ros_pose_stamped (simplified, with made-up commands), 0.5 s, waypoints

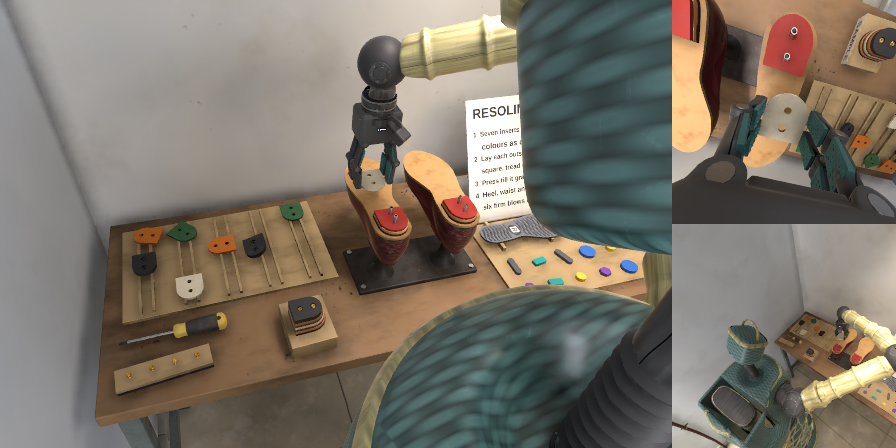R 693 -206 235, 0 0 -100, 14 99 0, 54. Base. Camera 2 204 822, 66 -32 -67, -41 -91 3
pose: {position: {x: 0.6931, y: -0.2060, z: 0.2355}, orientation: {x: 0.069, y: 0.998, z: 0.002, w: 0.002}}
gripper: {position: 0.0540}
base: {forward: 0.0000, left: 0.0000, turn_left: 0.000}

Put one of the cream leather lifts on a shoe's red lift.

pose: {position: {x: 0.6389, y: -0.3697, z: 0.2278}, orientation: {x: 0.073, y: 0.997, z: -0.002, w: 0.000}}
gripper: {position: 0.0482}
base: {forward: 0.0002, left: 0.0000, turn_left: 0.000}
